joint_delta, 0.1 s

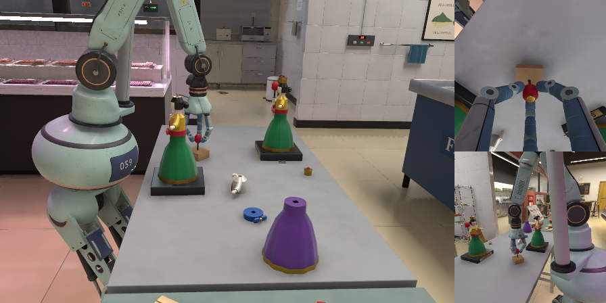R joints -33 15 141 -14 17 0, 235 172 74, 0 1 -100, 69 72 1, 25, tips 0 -20 147, 17 10 147, -18 11 147. Torso joints 268. Base. Camera 774 -981 476, -33 88 -33, 93 36 3

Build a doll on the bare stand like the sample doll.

R500500500500500500482t500510495i487493493m512493493 B500500500
